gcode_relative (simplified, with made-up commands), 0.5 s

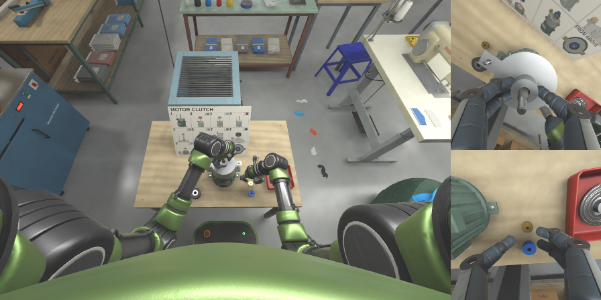R 380 -135 809, -1 0 -100, 1 -100 0, 34, tips 0 -26 145, 12 25 146, -12 25 146. L 430 6 940, 0 3 -100, 51 -86 -3, 32, tips 0 24 144, 12 -26 146, -12 -25 146. Base. Head 0 63. Camera 95 0 1714, 45 0 -89, 0 -100 0

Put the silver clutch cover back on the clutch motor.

T1 G91 G1 X0.0 Y0.0 Z0.0 A0.0 B0.0 C0.0 S34.6
T2 G91 G1 X0.2 Y0.5 Z7.3 A0.4 B-0.1 C-0.1 S52.0
T2 M100 (thumb) 0.0 9.8 1.2
T2 M100 (index) 0.0 -10.4 -0.5
T2 M100 (middle) 0.0 -12.2 -0.7
